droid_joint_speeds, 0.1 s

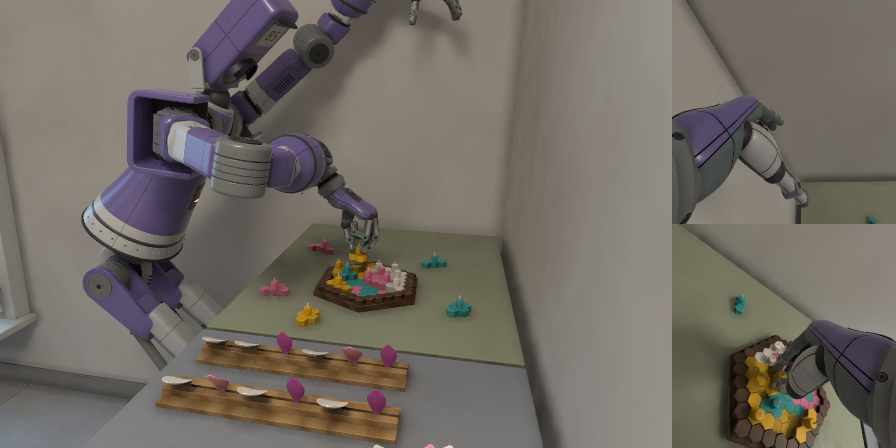R joints 114 55 -94 133 43 -86 92, 467 -159 885, 0 0 -100, 99 -17 0, 8, tips 15 33 124, 24 56 126, 7 56 125, -11 42 60. L joints 157 6 -40 29 42 -98 30, 634 136 1399, 22 -21 -95, -96 -22 -17, 96, tips 15 12 123, 21 -106 124, 4 -106 125, -13 -107 122. Torso joints 370. Base. Camera 507 -1272 1251, -8 96 -27, 100 9 1

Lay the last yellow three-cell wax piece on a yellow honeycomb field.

[-0.04, 0.01, -0.02, 0.00, -0.05, 0.02, 0.01, 1.00, 0.000, 0.000, 0.000, 0.000, 0.000, 0.000, 0.000, 0.000, 0.000, 0.000, 0.000, 0.000, 0.00, 0.00, 0.00, 0.01, 0.00, -0.01, 0.01, 0.00, 0.000, 0.000, 0.000, 0.000, 0.000, 0.000, 0.000, 0.000, 0.000, 0.000, 0.000, 0.000, 0.000, 0.000, 0.000, 0.00]
